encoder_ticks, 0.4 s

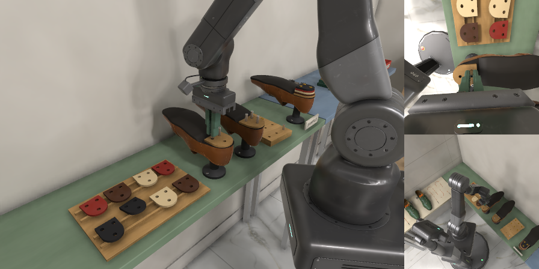R joints 22 29 114 0 38 -73, 355 -186 150, 0 0 -100, 78 -63 0, 7. Torso joints 508. Camera 305 464 519, 10 -86 -50, -99 -12 0
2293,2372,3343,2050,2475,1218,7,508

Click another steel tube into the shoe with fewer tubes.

2292,2390,3347,2050,2454,1218,0,508
